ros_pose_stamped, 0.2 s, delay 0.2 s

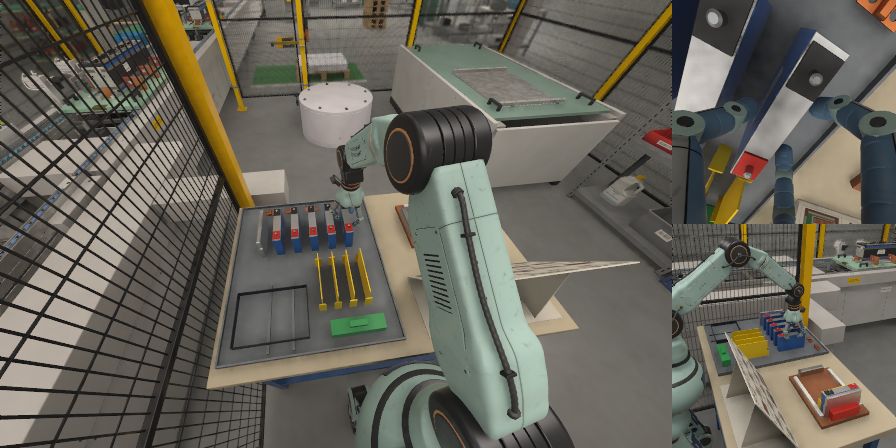R 571 81 92, 0 0 -100, 0 -100 0, 51, tips 0 -34 146, 29 17 146, -30 17 147. Base. Camera 44 199 705, 63 -9 -77, -14 -99 0
pose: {position: {x: 0.5708, y: 0.0807, z: 0.0918}, orientation: {x: 1.000, y: 0.002, z: 0.000, w: 0.001}}
gripper: {position: 0.0514}
thumb: {thumb_x: 0.0000, thumb_y: -0.0336, thumb_z: 0.1464}
index: {index_x: 0.0290, index_y: 0.0166, index_z: 0.1463}
middle: {middle_x: -0.0295, middle_y: 0.0170, middle_z: 0.1468}
base: {forward: 0.0000, left: 0.0000, turn_left: 0.000}

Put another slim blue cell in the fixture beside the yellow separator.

pose: {position: {x: 0.5709, y: 0.0807, z: 0.0878}, orientation: {x: 1.000, y: 0.002, z: 0.001, w: 0.001}}
gripper: {position: 0.0395}
thumb: {thumb_x: 0.0000, thumb_y: -0.0251, thumb_z: 0.1464}
index: {index_x: 0.0215, index_y: 0.0126, index_z: 0.1463}
middle: {middle_x: -0.0210, middle_y: 0.0125, middle_z: 0.1468}
base: {forward: -0.0001, left: 0.0000, turn_left: 0.000}
